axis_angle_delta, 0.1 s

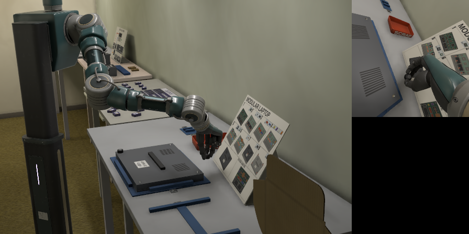R -1 -651 83, 0 0 -100, 99 -13 0, 16, tips 15 30 125, 24 62 125, 6 61 126, -10 42 56, -22 42 51. Base. Camera -1531 -1275 704, 86 42 -28, 42 -91 -4

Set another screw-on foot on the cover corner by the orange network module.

position: -3.4 -0.6 -0.5; rotation: 0.00 -0.01 1.00 14.0; gripper: 0.1; thumb: 0.0 1.2 -0.3; index: -0.1 -0.4 -0.1; middle: 0.0 -0.7 -0.3; ring: -0.1 0.0 0.1; little: 0.1 -0.1 0.1
base: 0.0 0.0 0.0
